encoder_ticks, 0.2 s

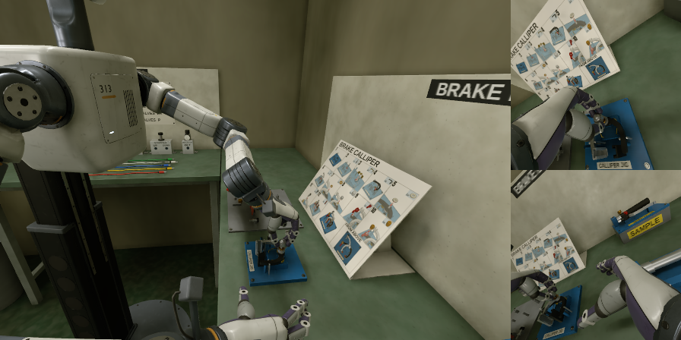R joints -2 40 -4 93 105 -37 6, 538 -264 84, 18 91 -36, 98 -20 0, 96, tips 15 -12 123, 21 106 124, 4 106 125, -13 107 122, -28 104 102. L joints 65 -2 -87 76 29 -97 103, 563 -82 74, 0 0 -100, -90 -44 0, 13, tips 15 -33 124, 24 -61 125, 6 -62 125, -10 -42 56, -22 -42 51. Torso joints 790. Base. Camera 520 -575 474, -6 93 -37, 100 8 2
2023,2507,1998,3107,3241,1632,2113,96,15,-12,123,21,106,124,4,106,125,-13,107,122,-28,104,102,2790,2026,1056,2916,2379,949,3222,13,15,-33,124,24,-61,125,6,-62,125,-10,-42,56,-22,-42,51,790,0,0,2048

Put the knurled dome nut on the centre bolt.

2023,2507,1998,3107,3241,1632,2113,96,15,-12,123,21,106,124,4,106,125,-13,107,122,-28,104,102,2786,2025,1054,2912,2376,953,3223,0,16,-43,121,23,-56,123,6,-55,122,-11,-43,55,-22,-42,51,790,0,0,2048
